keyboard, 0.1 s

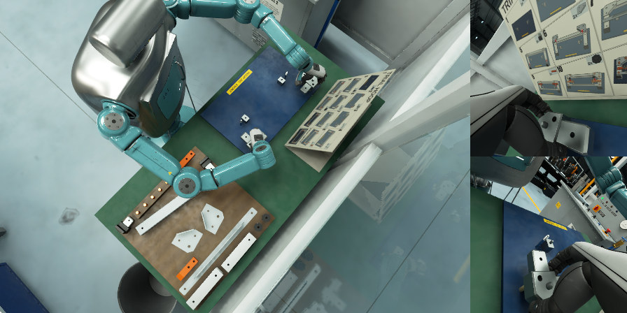R 83 1136 323, 0 100 0, -6 0 100, 50, tips 15 14 124, 20 78 125, 5 79 126. L 346 1135 610, 0 100 0, -99 0 -13, 49, tips 14 -15 124, 21 -78 126, 4 -80 125. Base. Camera 1201, 0 97 23, 100 0 0

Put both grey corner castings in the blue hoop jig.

R> f2 s1 x15 L> a1 f2 x15
